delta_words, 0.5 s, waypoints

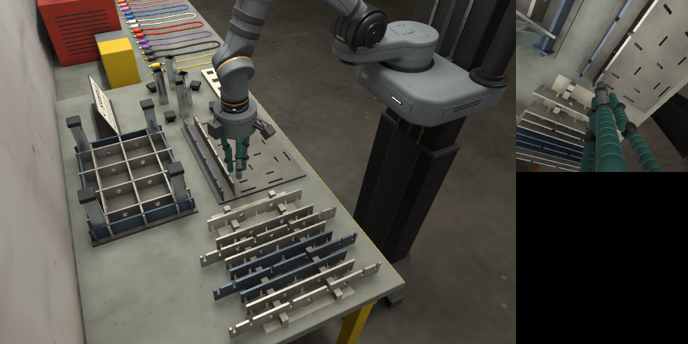R -53 686 721, -1 100 0, -22 -1 98, 24. Base. Camera 783, 0 70 72, 100 0 0

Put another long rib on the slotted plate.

R right 65 near 122 cw 35
